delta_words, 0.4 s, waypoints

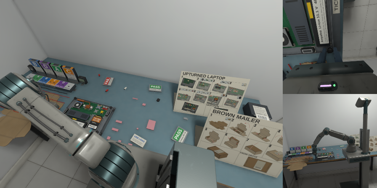R -572 773 455, 0 100 0, -30 0 -95, 24. Base. Head -74 49. Camera 814, 0 75 66, 100 0 0

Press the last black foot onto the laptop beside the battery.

R up 10 near 1 open 7 B500500500
